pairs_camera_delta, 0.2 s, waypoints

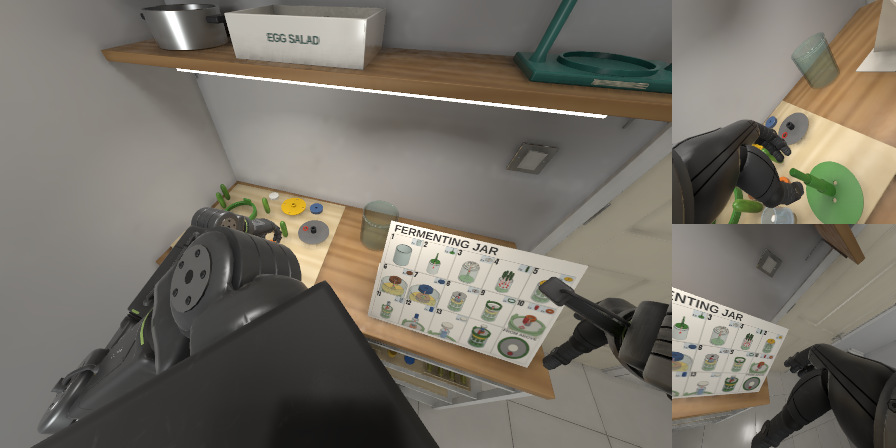R 311 152 298, 0 67 74, 84 -40 36, 81, tips 13 -10 103, 18 89 104, 3 90 105, -11 90 102, -24 88 86. L -191 61 656, 1 66 75, -52 64 -56, 35, tips 13 -16 104, 20 -63 105, 5 -63 105, -8 -34 55, -17 -33 50. Base. Head 57 48. Camera 1541, 0 -67 -74

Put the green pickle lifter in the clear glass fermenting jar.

R: position x=+1 y=-1 z=+1 | L: position x=-2 y=+8 z=+6 rotation rx=-0.3 ry=-0.3 rz=+0.0 grip=-1 thumb thumb_x=+0 thumb_y=+0 thumb_z=+0 index index_x=+0 index_y=+0 index_z=+0 middle middle_x=+0 middle_y=+0 middle_z=+0 ring ring_x=+0 ring_y=+0 ring_z=+0 little little_x=+0 little_y=+0 little_z=+0 | base forward=+0 left=+0 turn_left=+0.0
